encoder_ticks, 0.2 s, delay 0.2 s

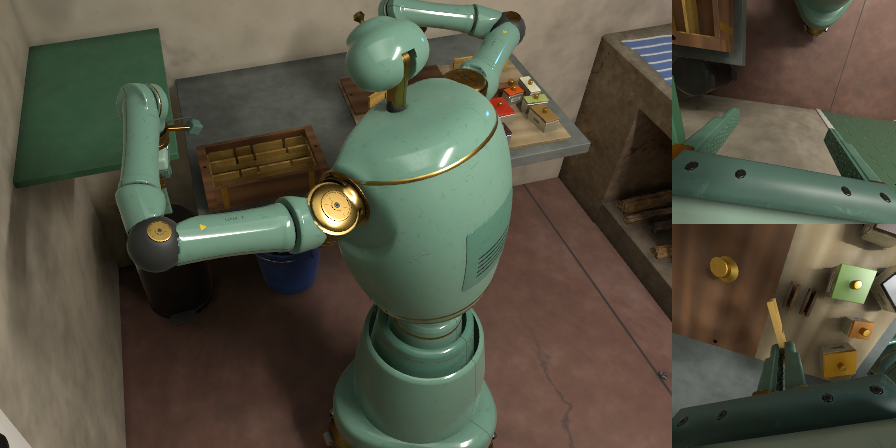R joints 106 85 -78 129 142 -125 3, 391 -374 135, 1 -1 -100, -100 7 -1, 5. L joints 138 67 -100 110 -120 133 -135, 454 348 228, 0 0 -100, -76 65 0, 110. Torso joints 202. Base. Camera -445 867 1124, 45 -53 -72, -77 -63 -2
3253,3012,1165,3510,3664,620,2077,5,3618,2816,906,3300,685,3557,511,110,202,0,0,2048

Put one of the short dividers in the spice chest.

3292,2780,1113,3483,3643,665,2131,0,3617,2816,906,3299,686,3556,511,110,202,0,0,2048
